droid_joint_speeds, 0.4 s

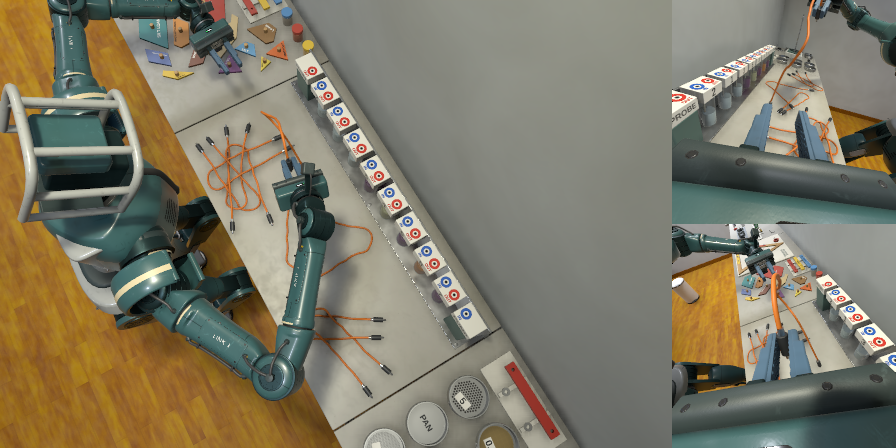R joints 111 65 -96 116 -39 47 -42, 417 -101 344, 14 87 -48, 99 -16 0, 12. L joints 86 80 -104 92 -3 68 -107, 432 283 210, 13 -98 -13, -99 -13 0, 30. Torso joints 327. Base. Camera 249 -540 1429, 17 23 -96, 88 -48 4

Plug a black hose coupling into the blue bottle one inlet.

[0.67, -0.43, -0.06, -0.02, -0.21, -0.24, 1.02, 1.00, 0.00, 0.00, 0.00, 0.00, 0.00, 0.00, 0.00, 0.72, 0.001, 0.000, 0.000, 0.000]
